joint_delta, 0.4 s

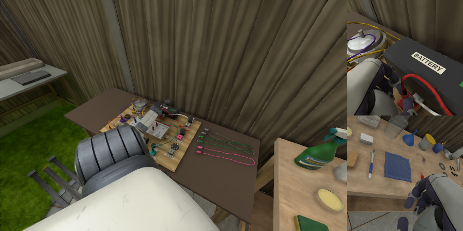R joints -46 70 68 124 79 -79 16, 391 -473 1201, 0 0 -100, 100 0 0, 6, tips 18 32 106, 18 62 108, 7 44 74, -10 40 66, -22 39 59. L joints 0 38 28 58 6 -42 78, 405 767 843, 42 6 -90, 8 -100 -3, 1, tips 22 -36 106, 18 -59 108, 7 -45 63, -10 -43 57, -22 -42 51. Torso joints 841. Base. Head 58 43. Camera 92 68 1558, 38 62 -69, 85 -52 0

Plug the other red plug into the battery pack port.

R500505499502499499506501t500500500i500500500m500500500r500500500l500500500 L532478506479422484561499t502472479i507527478m500500500r500500500l500500500 B500500500 E499500
